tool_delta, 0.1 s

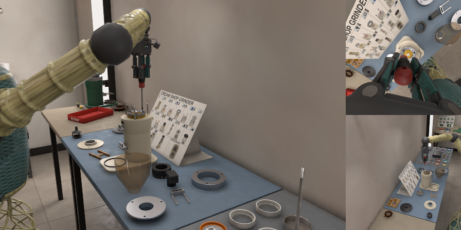R -139 190 1361, -3 100 1, -56 0 -83, 30. Base. Camera 594, 0 27 96, 100 1 0

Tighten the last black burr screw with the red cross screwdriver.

R500500506500500515470
